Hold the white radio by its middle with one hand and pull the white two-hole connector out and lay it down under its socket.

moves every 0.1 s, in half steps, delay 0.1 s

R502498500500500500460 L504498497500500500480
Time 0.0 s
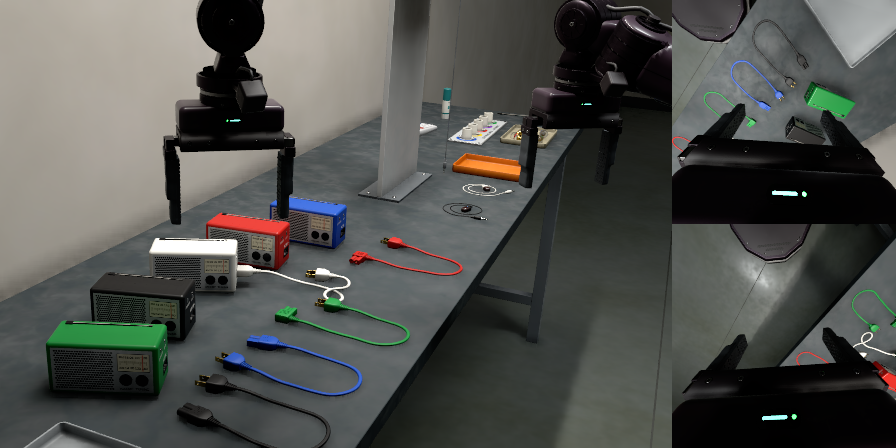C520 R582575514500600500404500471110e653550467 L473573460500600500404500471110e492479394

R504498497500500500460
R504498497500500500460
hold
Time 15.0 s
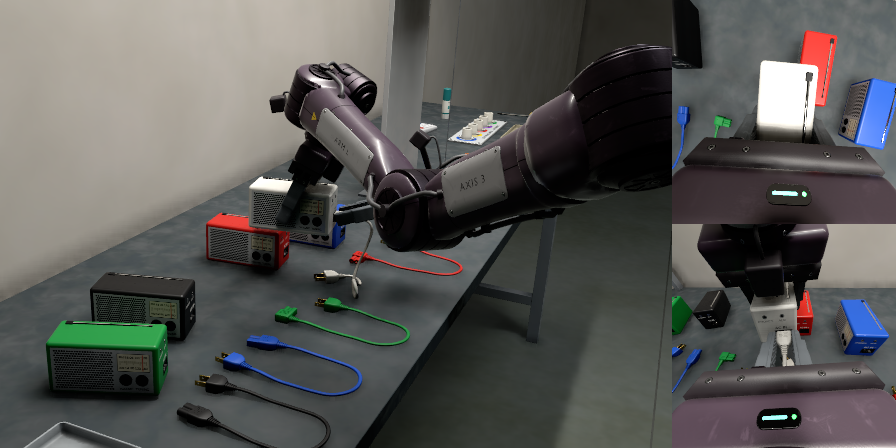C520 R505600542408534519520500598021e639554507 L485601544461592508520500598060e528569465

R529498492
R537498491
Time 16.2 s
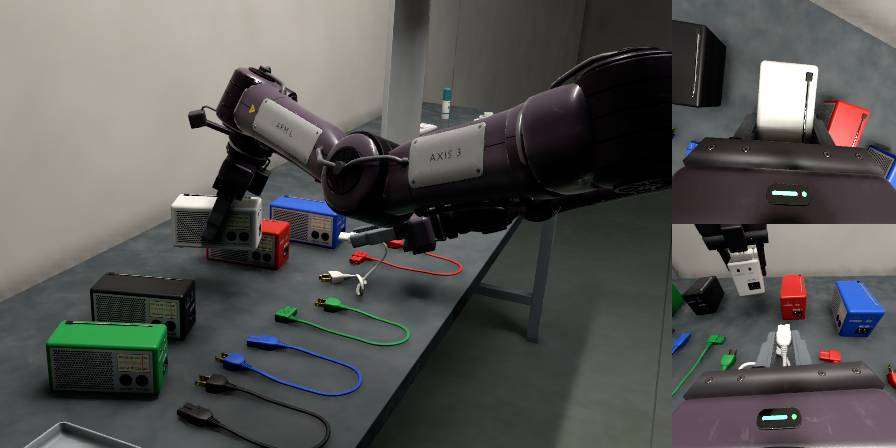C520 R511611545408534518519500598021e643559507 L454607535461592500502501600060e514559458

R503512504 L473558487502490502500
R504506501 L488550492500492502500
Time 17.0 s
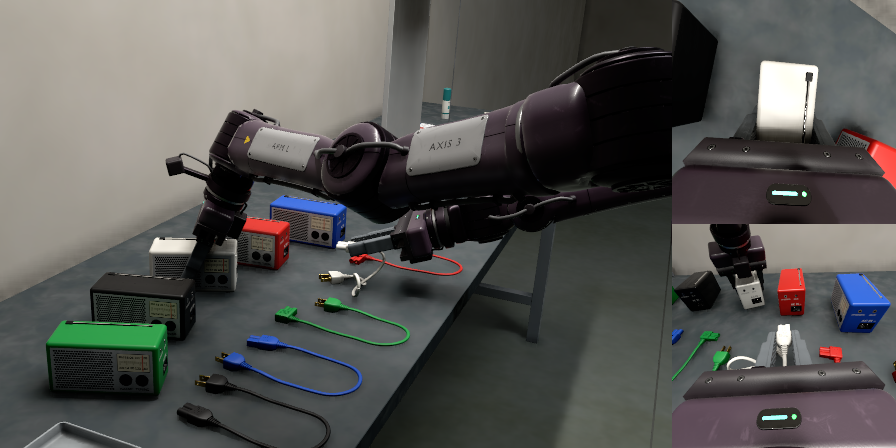C520 R511614546408534518519500598021e640561505 L447623533460591497493500600060e514557459

hold
L505498495500500500520
hold
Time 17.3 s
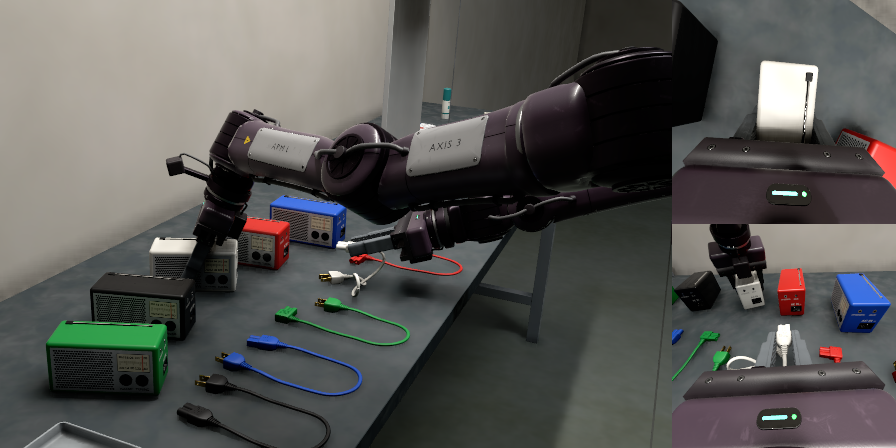C520 R511614546408534518519500598021e640561505 L447623533459591497493500600060e514558459

hold
hold
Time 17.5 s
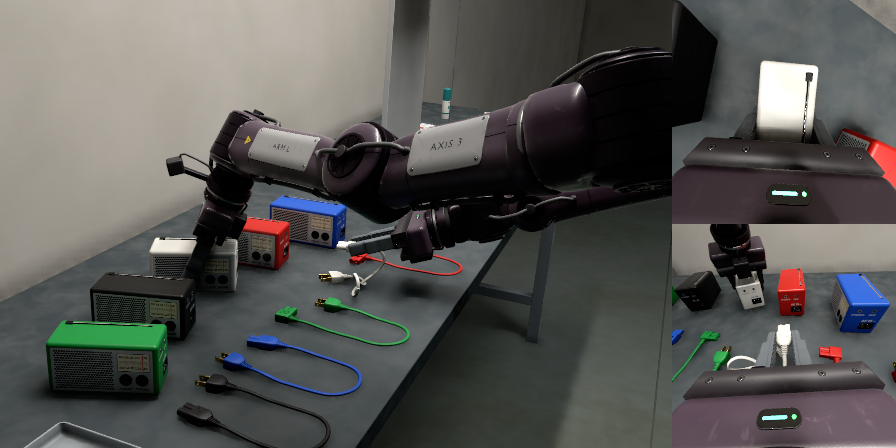C520 R511614546408534518520500598021e640561505 L447623533459591498493500600060e514557459

hold
hold
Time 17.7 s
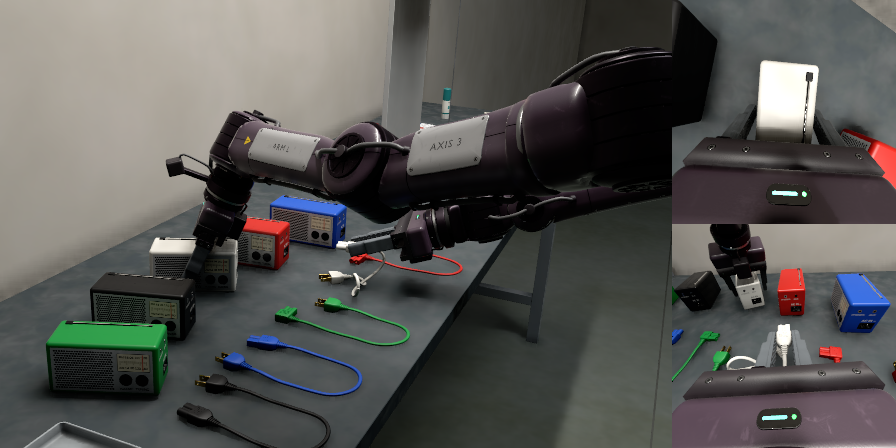C520 R511614546408534518520500598021e640561505 L447624533460591497493500600080e514557459

L507488495500502500500
L507474495500502498500
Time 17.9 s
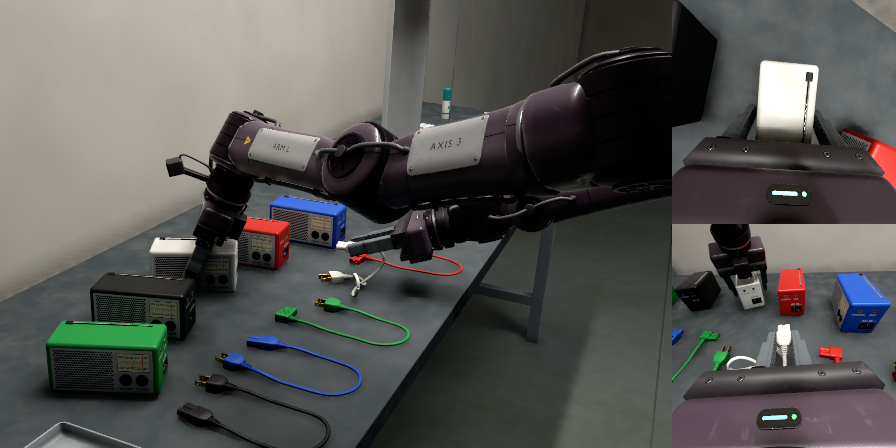C520 R511614546408534518519500598021e640561505 L447623533460591497494500600080e514557459

L513454495499504494500
L527430501500508492500
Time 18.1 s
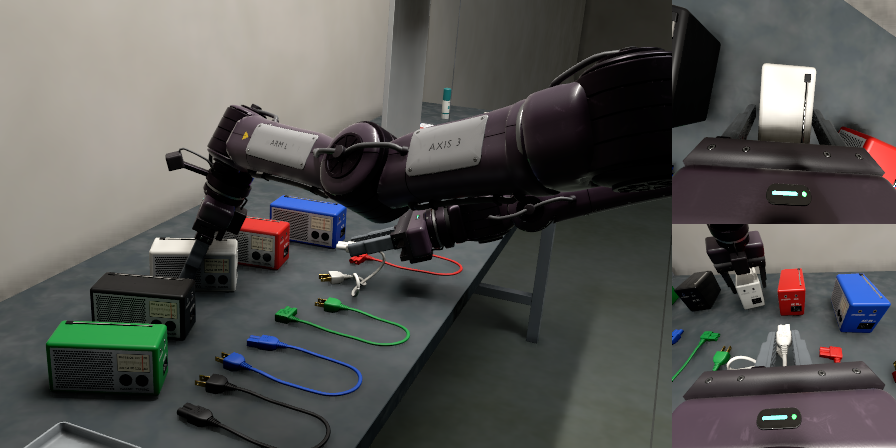C520 R511614546408534518519500598021e640561505 L447620533461592497495501600080e513557459

L548424507500510490500
L571436517498510488500
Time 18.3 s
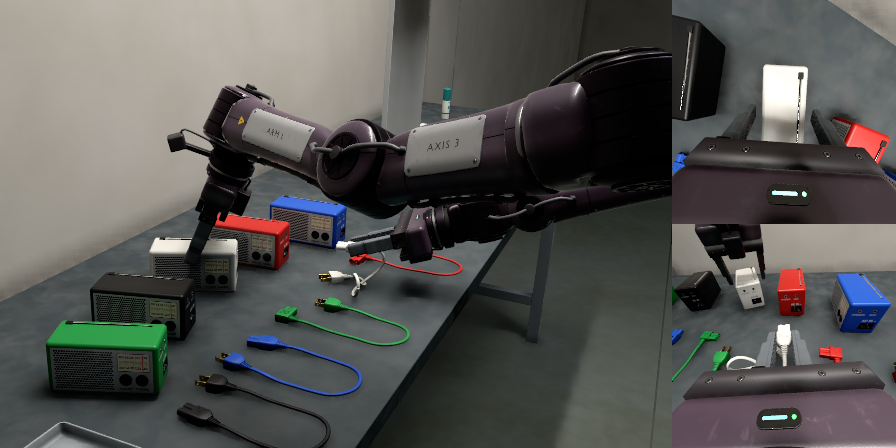C520 R511614546408534518519500598021e640561505 L450612533464593499498500600080e512556459

L589458526498510488500
L599480528498510488500
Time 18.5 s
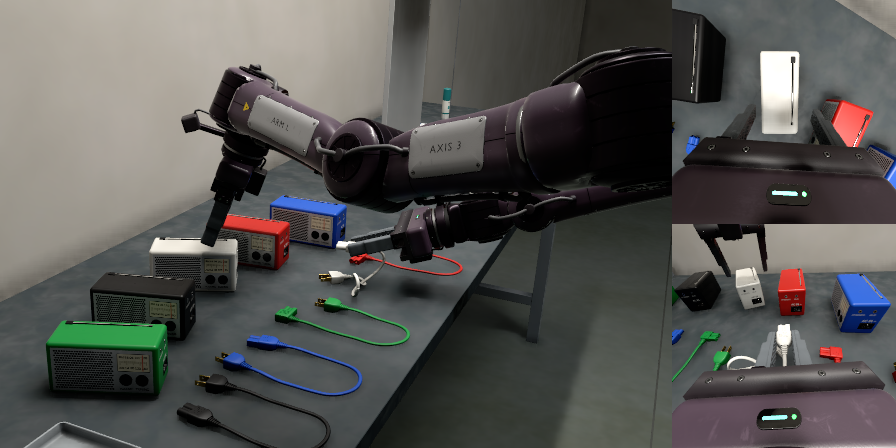C520 R511614546408534518519500598021e640561505 L458606536468595500502501600080e514556460

L603500527498510488500e540514529
L603512527498510488500e544520526
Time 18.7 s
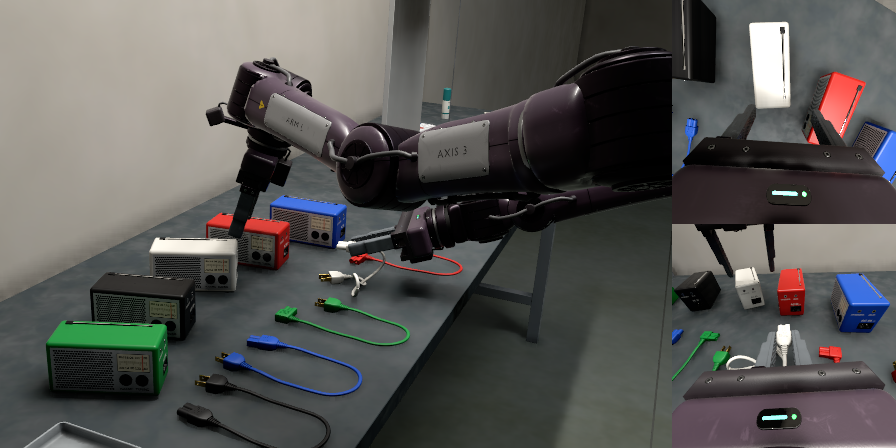C520 R511614546408534518520500598021e640561505 L469605540471596501506501600080e517557464

L601520525500510488500
L598526522500510488500
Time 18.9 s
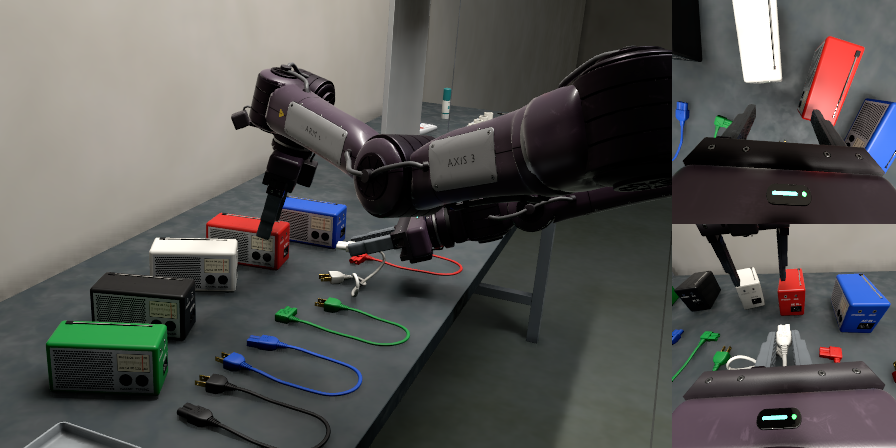C520 R511614546408534518519500598021e640561504 L480607543476597501510501599080e522560466

L591526517500510488500
L582524511498510490500
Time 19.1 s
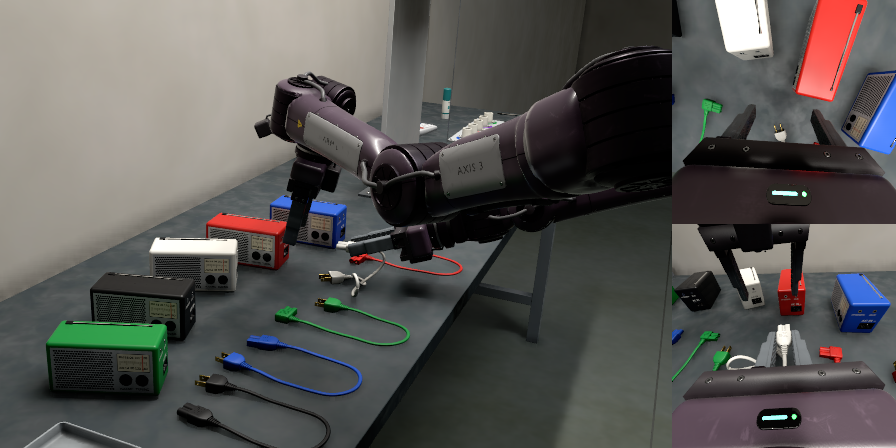C520 R511614546408534518519500598021e640561504 L490610546480598502514501599080e527563468

L566518505499508494500
L553516502501506494500
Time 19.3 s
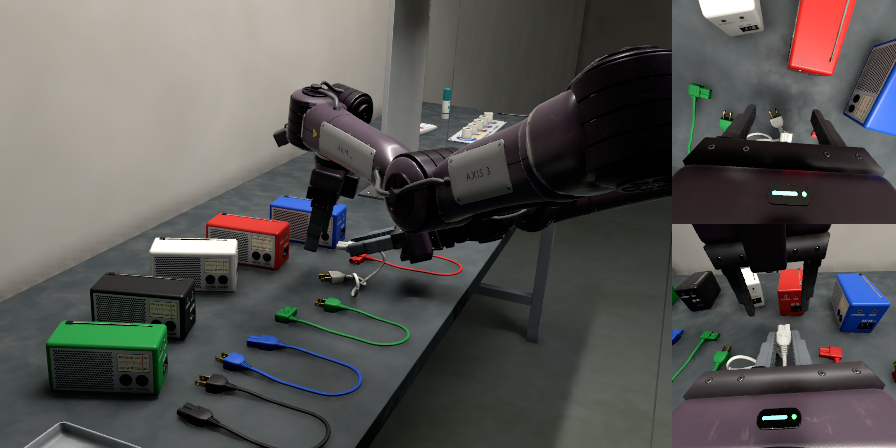C520 R511614546408534518519500598021e640561504 L498613547483599502518501598080e531565470

L540510498501504494500
L527504495
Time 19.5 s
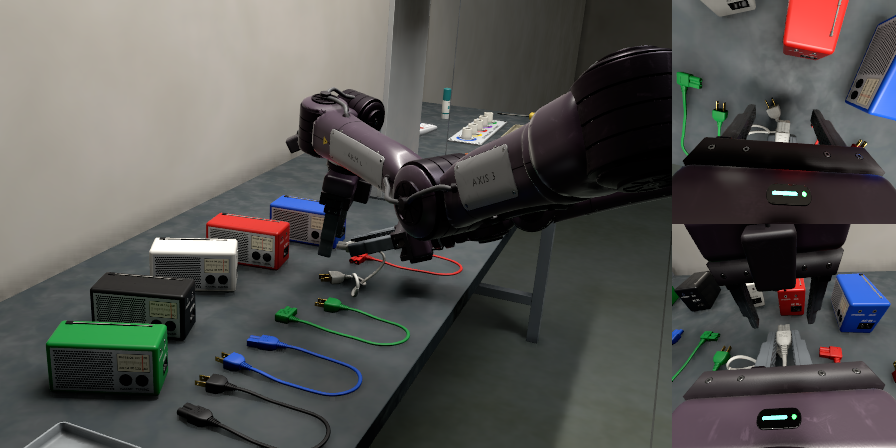C520 R511614546408534518519500598021e640561504 L503615548486599503519500598080e534567470

L517500495e508510498
hold
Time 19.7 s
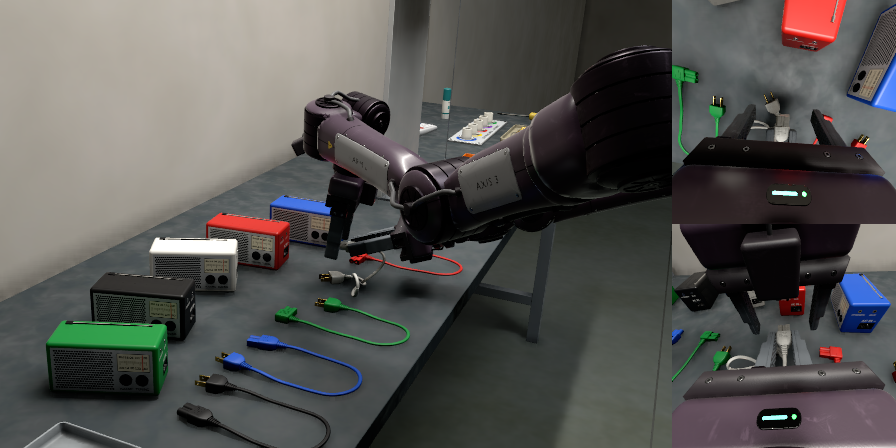C520 R511614546408534518519500598021e640561504 L505616548486599503520500598080e536568470

L503496495
hold
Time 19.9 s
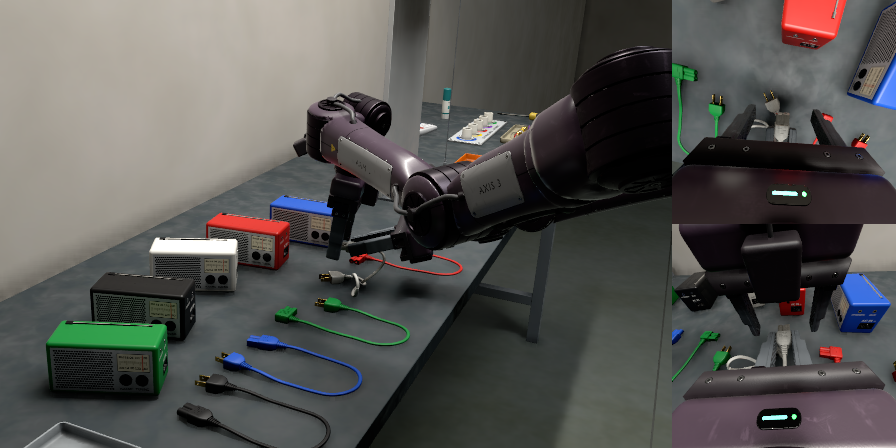C520 R511614546408534518519500598021e640561504 L505616547486599503520500598080e537569470

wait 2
L506496497500500500460
L504496497500500500460
L503496495500502500460
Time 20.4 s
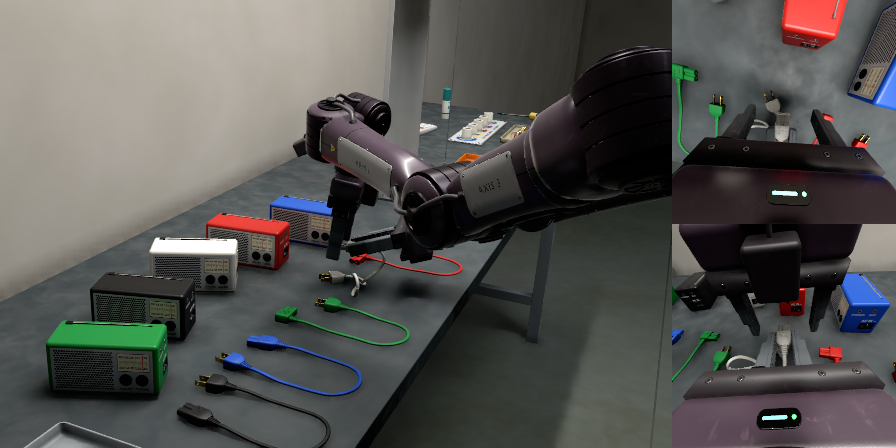C520 R511614546408534518519500598021e640561504 L505616548487599503520500598080e537569470

L503496495500502500460
L506496497500500500460
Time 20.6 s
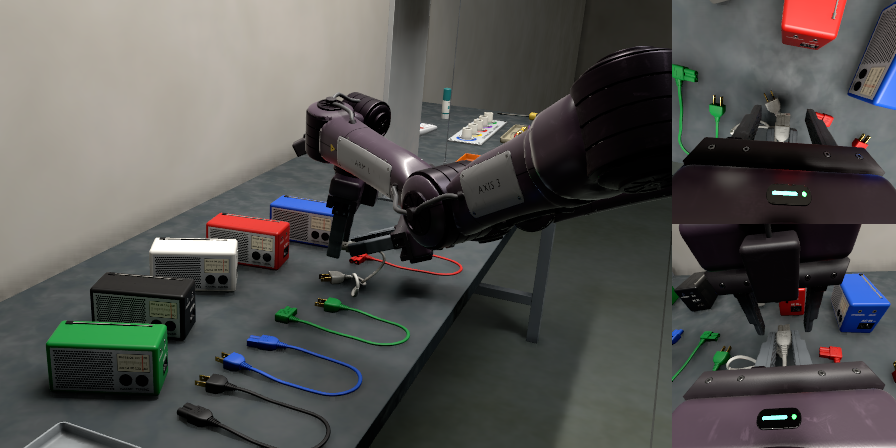C520 R511614546408534518519500598021e640561504 L505616547487599503520500598056e537569470

L504496497500500500460
L503496495500500500460
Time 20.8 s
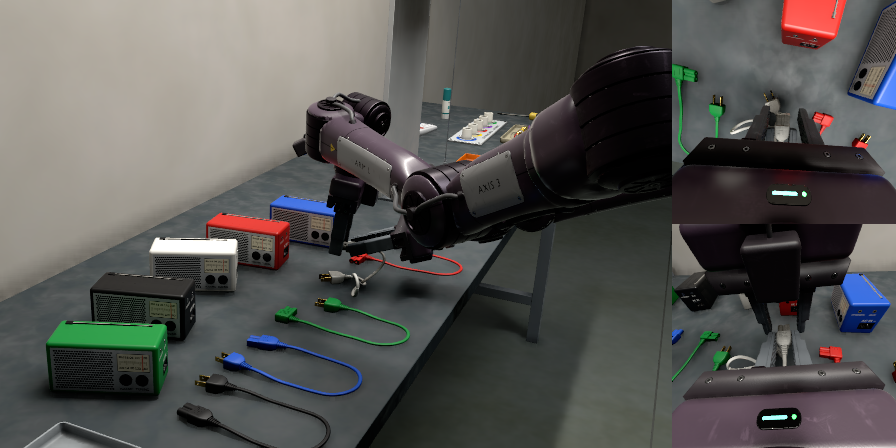C520 R511614546408534518519500598021e640561504 L505616548487599503520500598040e537569470

L503496495
hold
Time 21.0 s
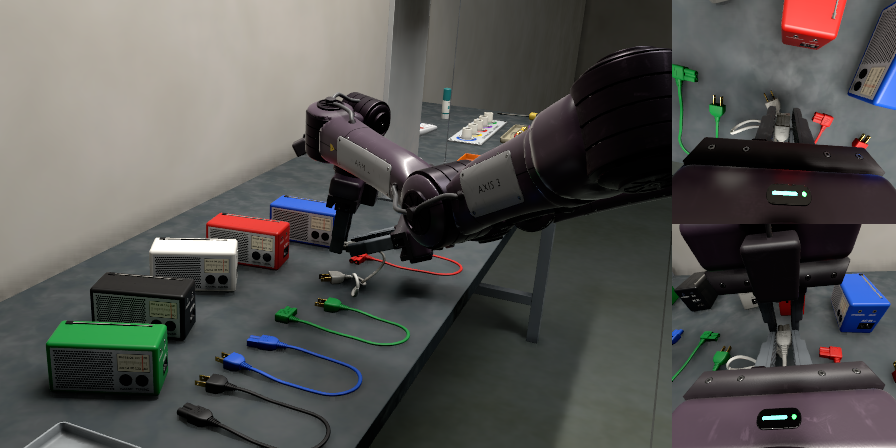C520 R511614546408534518520500598021e640561504 L505616547487599502520500598019e537569470

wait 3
R504496497500500500525
hold
hold
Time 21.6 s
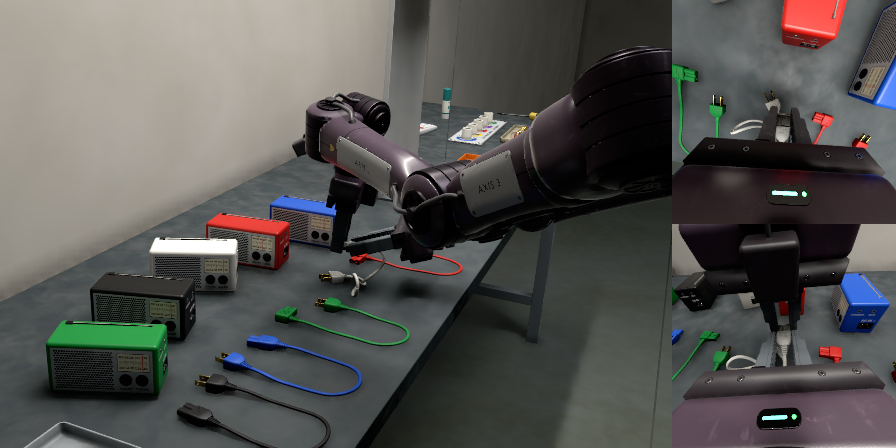C520 R511614546408534518520500598021e640561504 L505616547487599502520500598018e537569470

hold
hold
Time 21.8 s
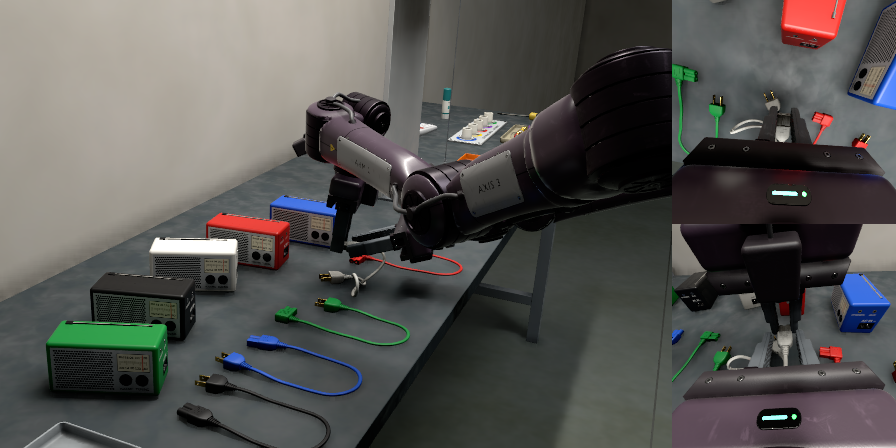C520 R511614546408534518520500598041e640561505 L505616548487599503520500598018e537569470

hold
R506494497 L497496494
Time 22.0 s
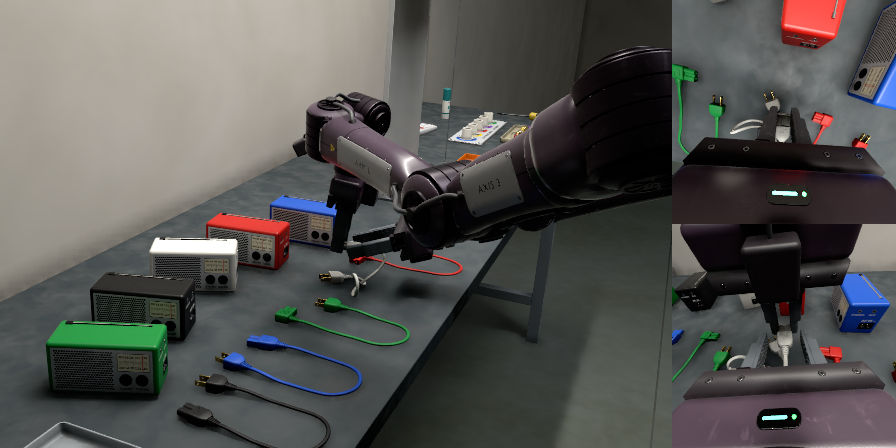C520 R511614546408534518520500598046e640561505 L505616548487599503520500598018e537569470

R511488496 L487496494500498500500
R521476494 L470496492500494500500
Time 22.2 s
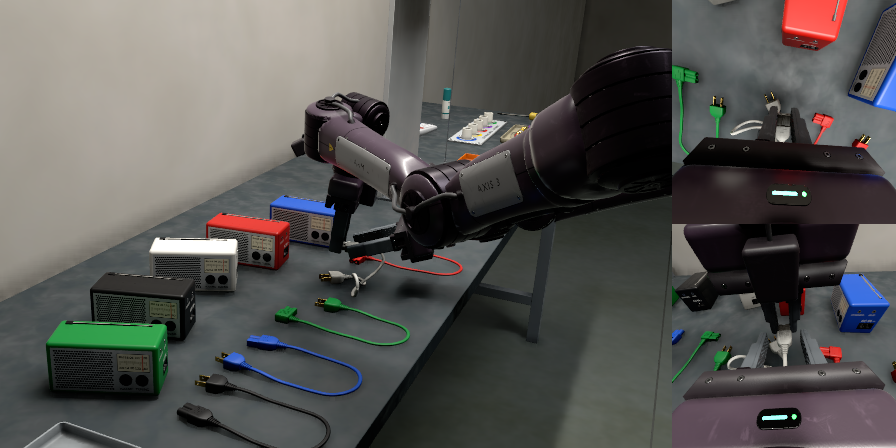C520 R511613546408534518520500598046e640560505 L504616547487599502520500598018e536569470

R533462493 L448498482502492500500
R539454492 L436504474502490502500
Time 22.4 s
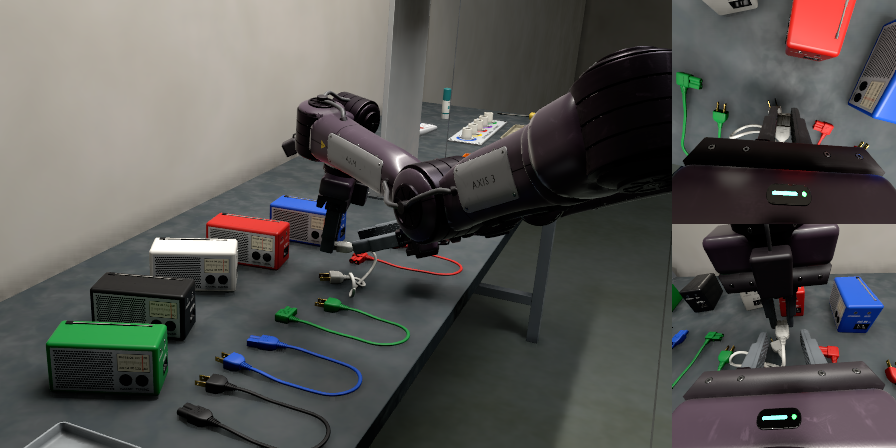C520 R514610546408534519520500598046e644559507 L500616547487599502517500598018e534567469

R541452490 L433510468500488500500
R541452490 L432516464500490500500
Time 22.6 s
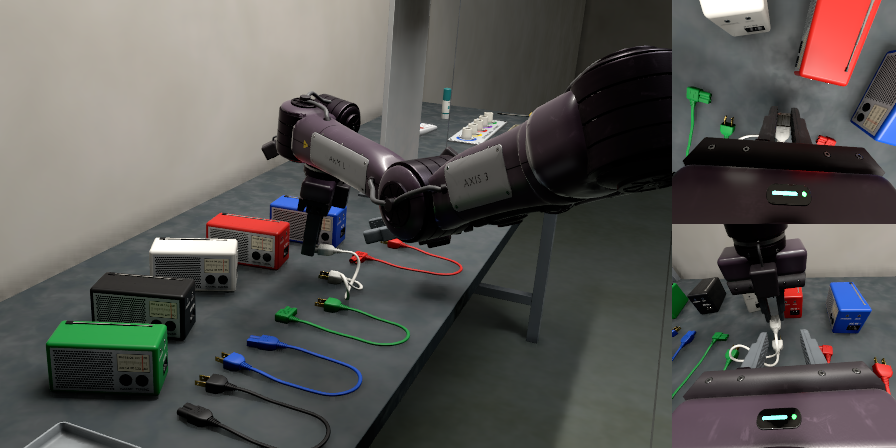C520 R518605545408534519520500598046e650557511 L492617544487599502513500599018e530567467

R537458491 L434520466500490502500
R527466493 L442524473500490502500
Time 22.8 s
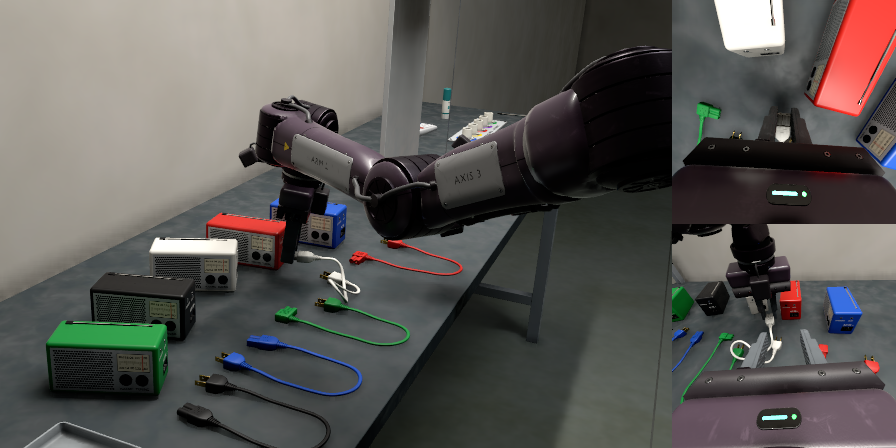C520 R522600544408534519520500598046e656554514 L484619540487599501509500600018e525566465

R520478496 L449526479500490500500
R512488498 L461524487500492500500
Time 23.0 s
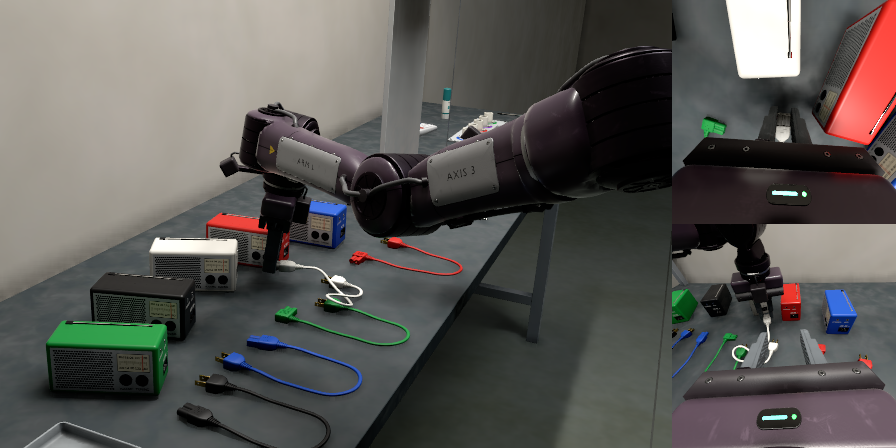C520 R525597543408534519520500598046e660553515 L477623538487599500505500600018e522565463

L472522493502494502500
L483518495
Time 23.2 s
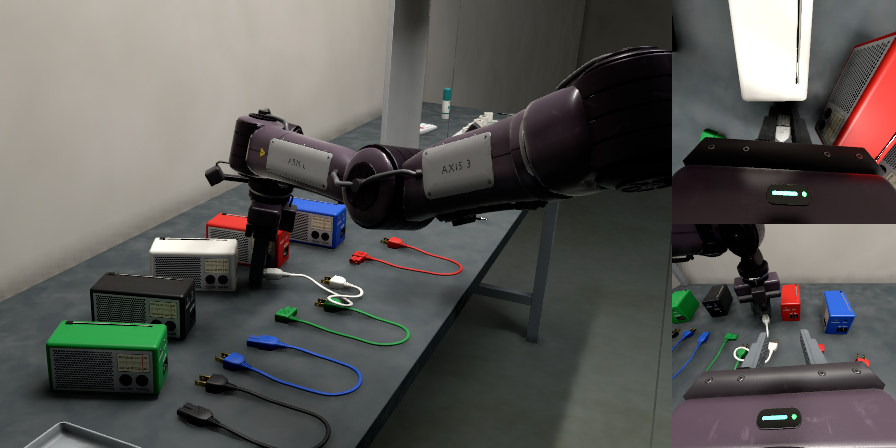C520 R525596543408534519520500598046e662552515 L473626537487599500502500600018e519562462

L493510497500498502500
L498502498
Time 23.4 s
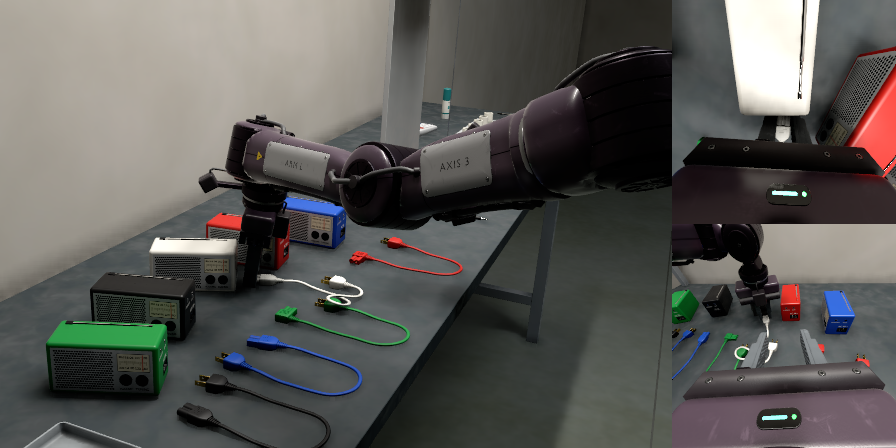C520 R525596543408534518520500598046e662552515 L471628537486599500501500600018e518562462

hold
R502498498
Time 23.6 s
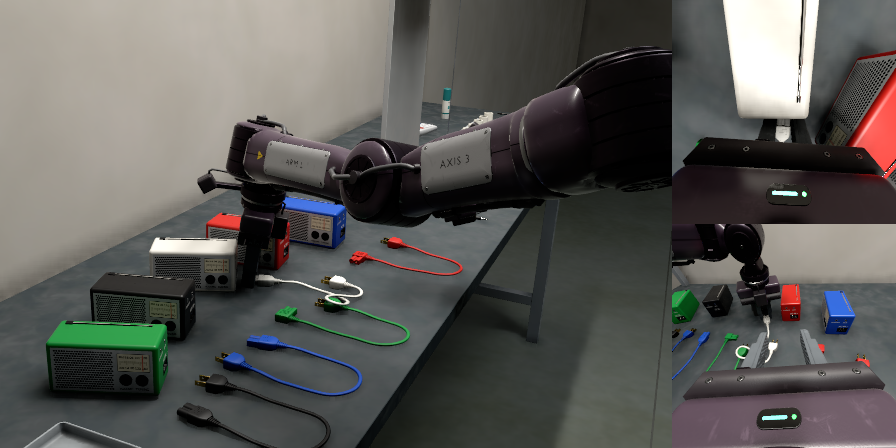C520 R526596543408534518520500598046e662552515 L470628537486599500501500600018e518561462

R502498498
hold
hold
L505500495500500500528
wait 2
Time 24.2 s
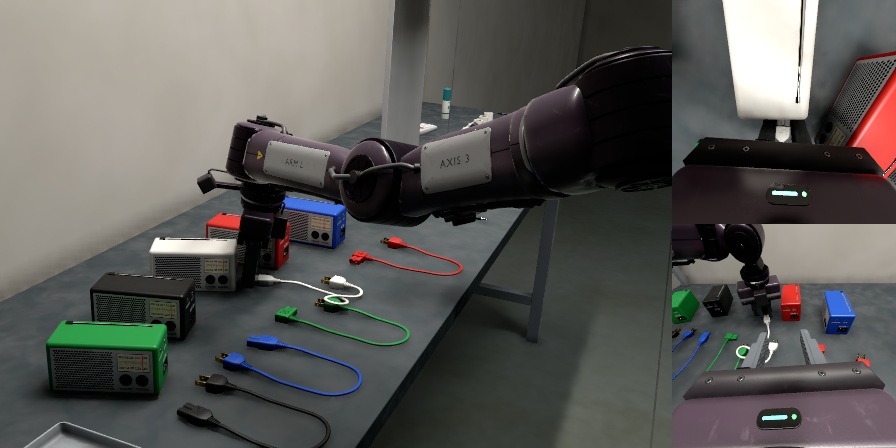C520 R525596543408534518520500598046e662552515 L470628537486599500501500600018e518561462

hold
hold
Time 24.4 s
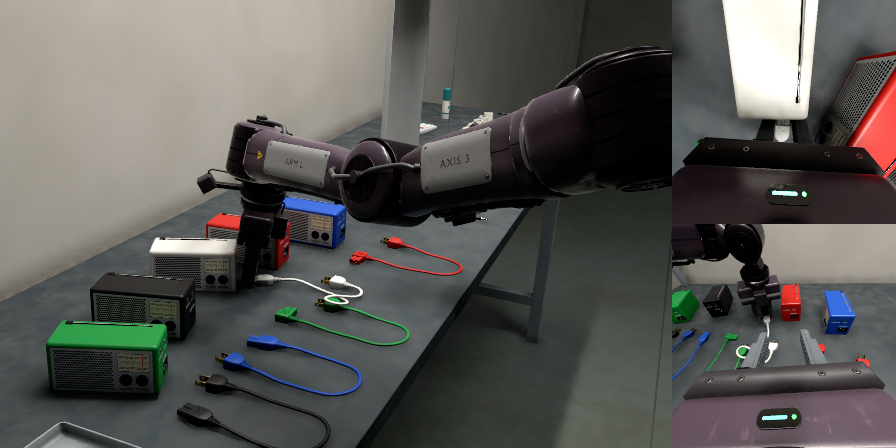C520 R525596543408534518520500598046e662552515 L470628537486599500501500600029e518561462

hold
hold
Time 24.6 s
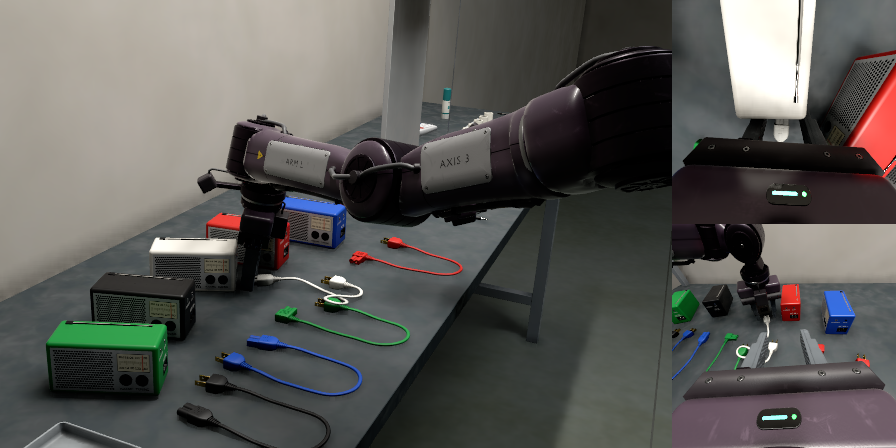C520 R525597543408534518520500598046e662552515 L470628538486599500501500600045e518561462

hold
L505494493
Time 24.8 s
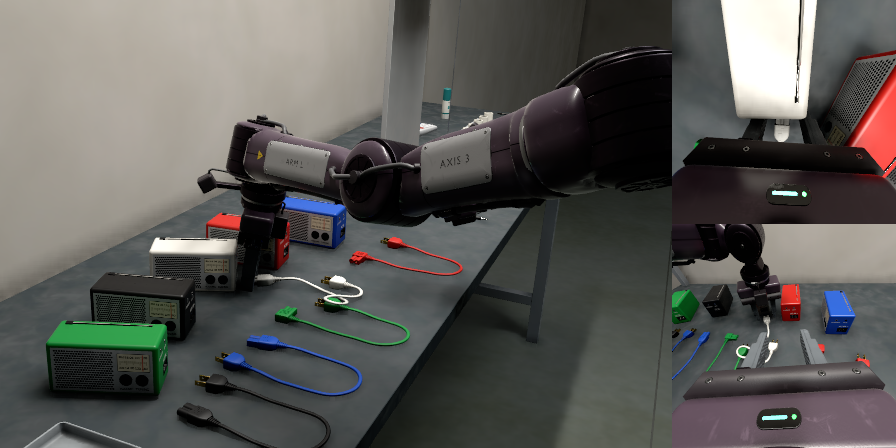C520 R525596543408534518520500598046e662552515 L470628537486599500501500600045e518561462

L505486493
L507466497
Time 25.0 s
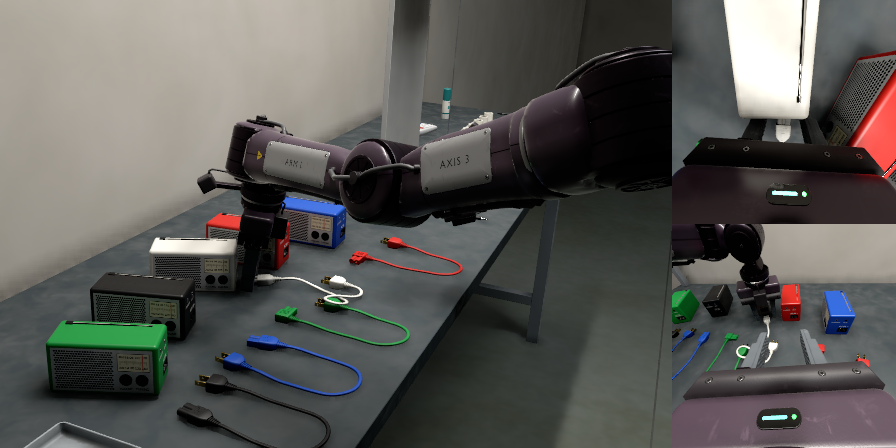C520 R525597543408534518520500598046e662552515 L470628537486599500501500600046e518561462

L511444496
L517428493
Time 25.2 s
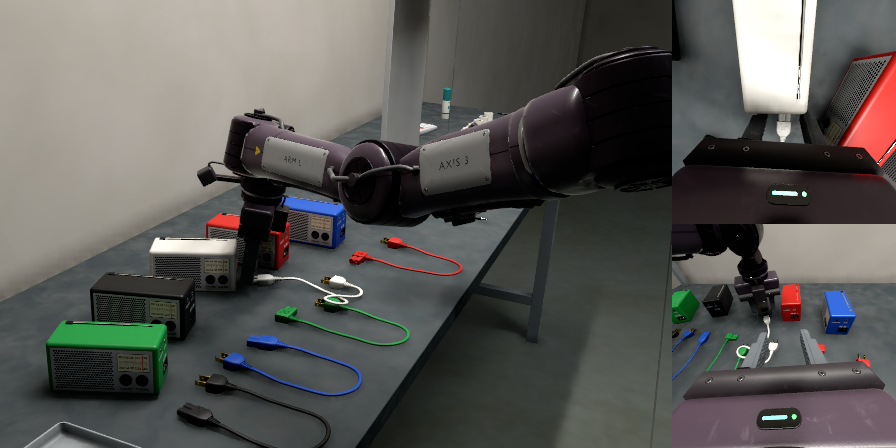C520 R525597543408534518520500598046e662552515 L470623537486599500501500600046e518561462

L522418490
L530416488500500498500e518492521
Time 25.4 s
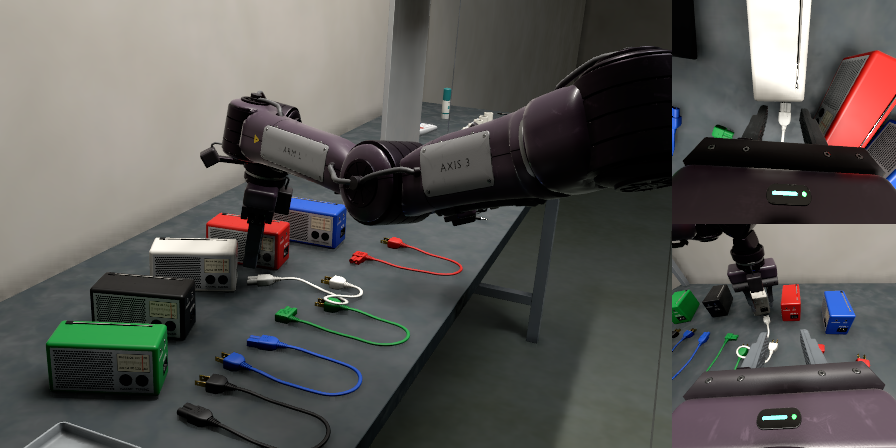C520 R525596543408534518520500598046e662552515 L472615536486599500501500600046e518561462

L534420487e536504528
L530434486
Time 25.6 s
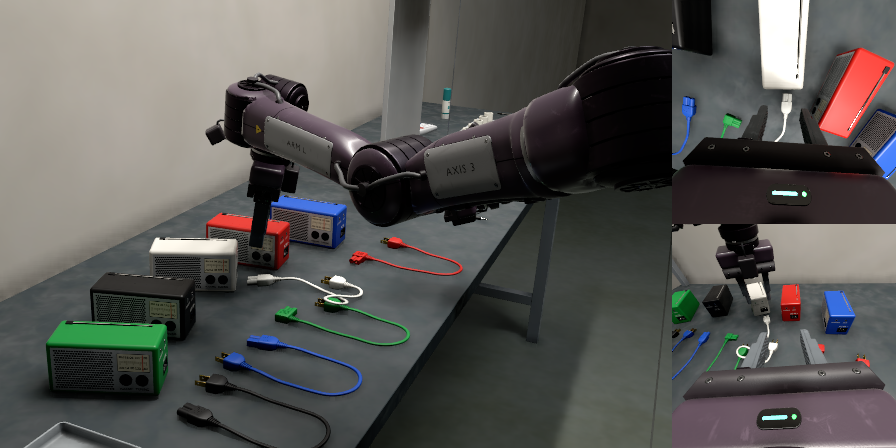C520 R525596543408534518520500598046e662552515 L474606535486599501501499600046e521561464

L522458486498500500500e534516516
L516474489e528534499
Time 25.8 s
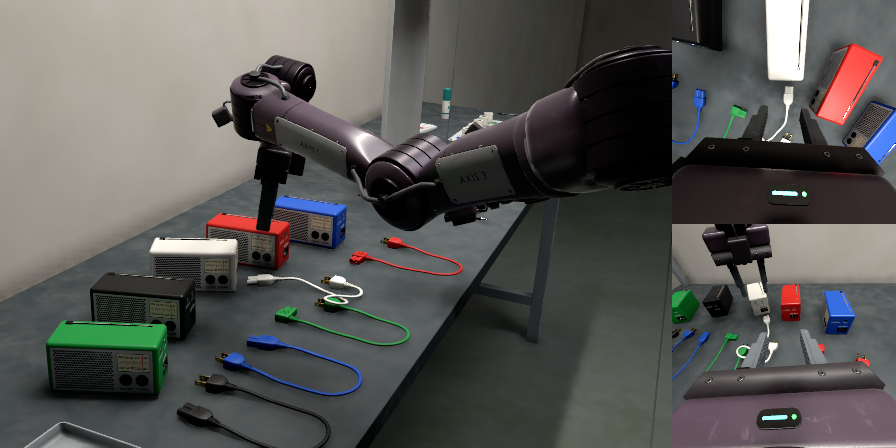C520 R526596543408534518520500598046e662552515 L477600534486599501500499600046e526562468

Le513526491
L507494497
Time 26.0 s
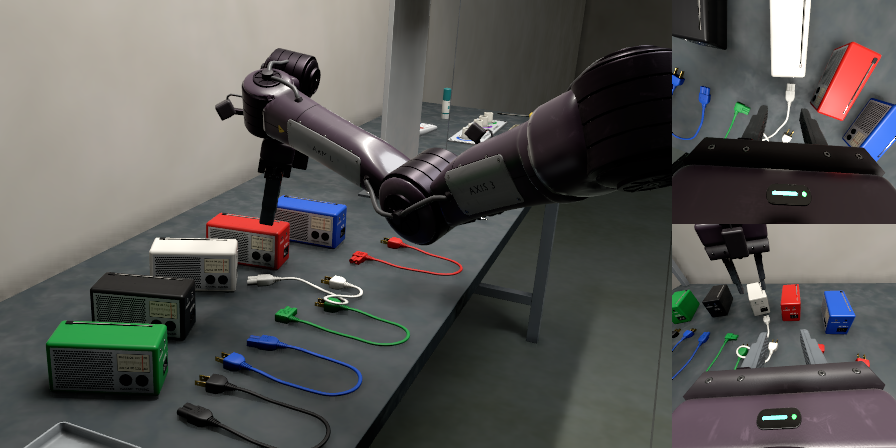C520 R525596543408534518520500598046e662552515 L478598533486599500500500600046e530566468

hold
hold
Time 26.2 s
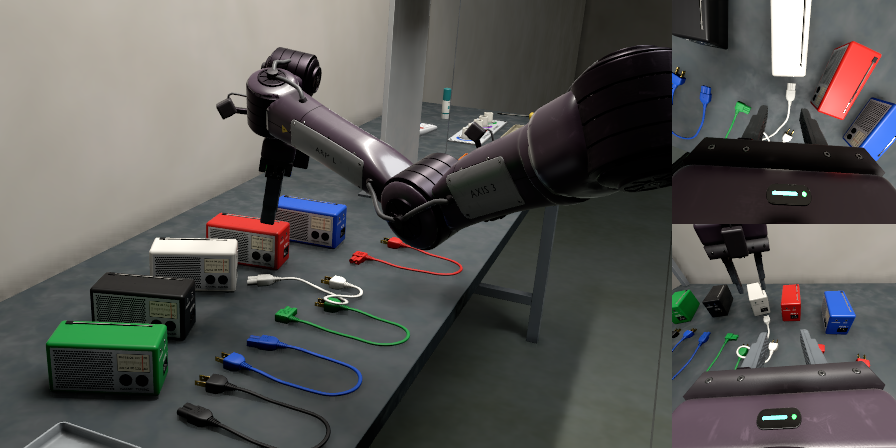C520 R525596543408534518520500598046e662552515 L478598533486599500500500600046e531567467

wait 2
L504496499
hold
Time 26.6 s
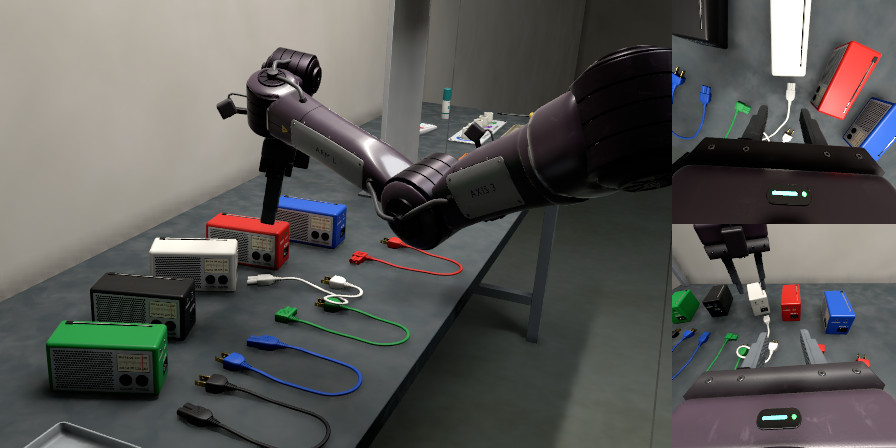C520 R525596543408534518520500598046e662552515 L478598533486599500500500600046e531567468

L502496500
hold
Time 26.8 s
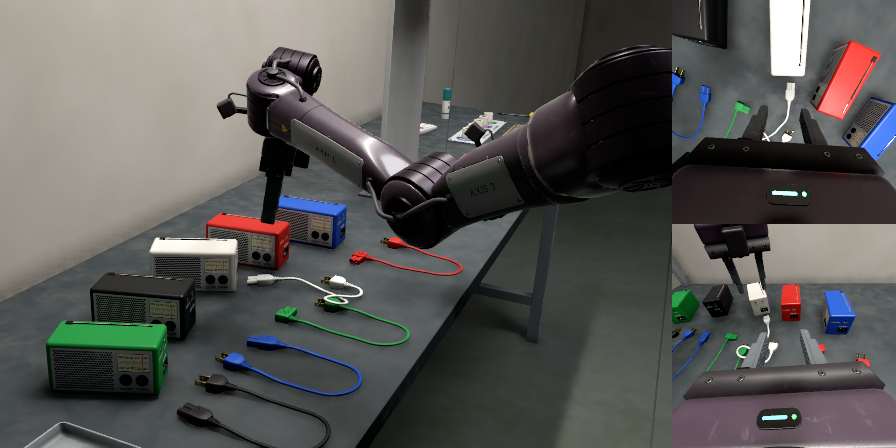C520 R525596543408534518520500598046e662552515 L478598533486599500500500600046e531567468

hold
hold
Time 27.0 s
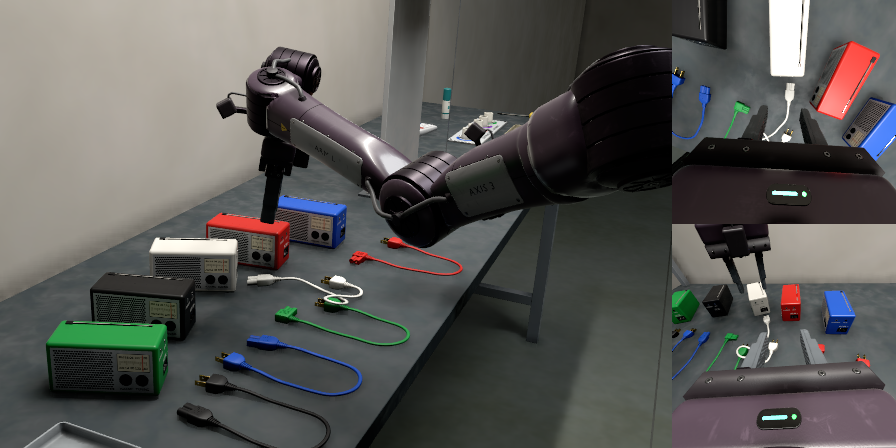C520 R525596543408534518520500598046e662552515 L478598534486599500500500600046e530567468

hold
hold
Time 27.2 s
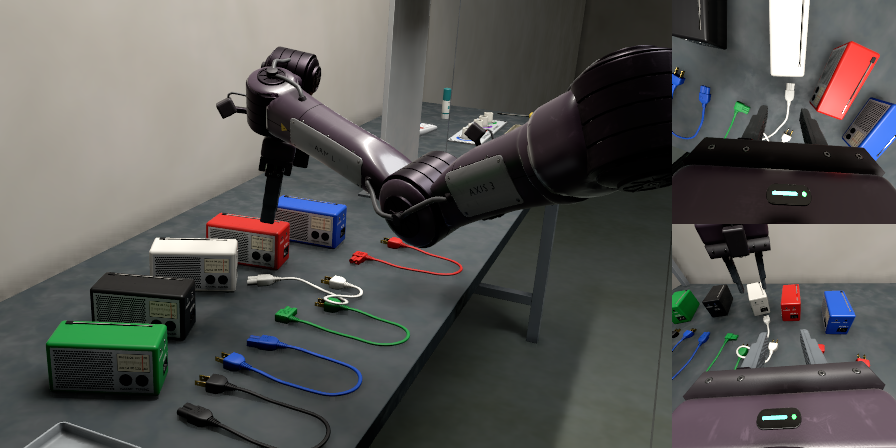C520 R525596543408534518520500598046e662552515 L478598534486599500500500600046e530567468

hold
hold
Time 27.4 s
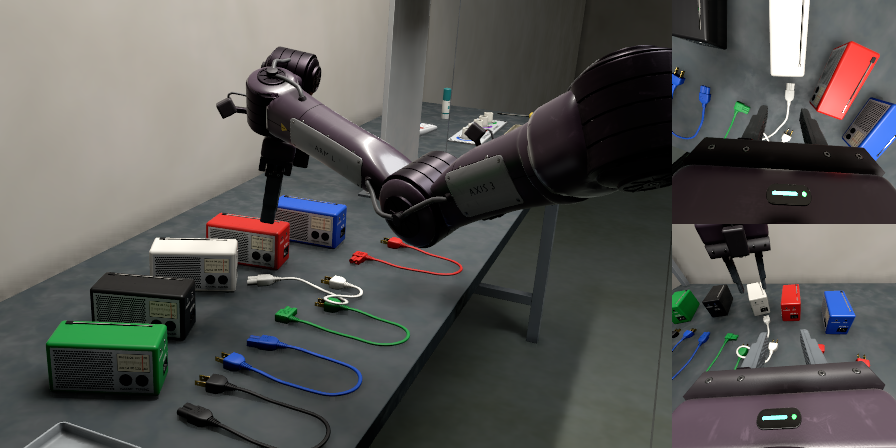C520 R525596543408534518520500598046e662552515 L478598534486599500500500600046e530567468

hold
hold
